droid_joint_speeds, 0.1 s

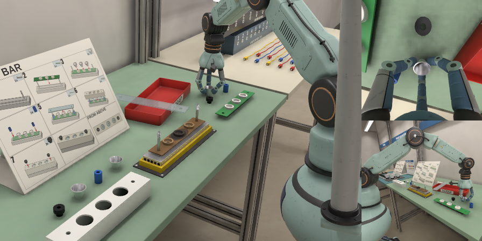R joints 36 46 72 6 55 -39, 481 -366 23, 0 0 -100, 100 -1 0, 26, tips 0 -20 146, 18 11 146, -18 11 146. Torso joints 256. Base. Camera -145 1024 647, 42 -79 -45, -87 -49 5

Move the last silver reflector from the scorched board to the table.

[0.00, 0.00, 0.00, 0.00, 0.00, 0.00, 0.86, 0.000, 0.000, 0.000, 0.000, 0.000, 0.000, 0.000, 0.000, 0.000, 0.000, 0.000, 0.000, 0.00]
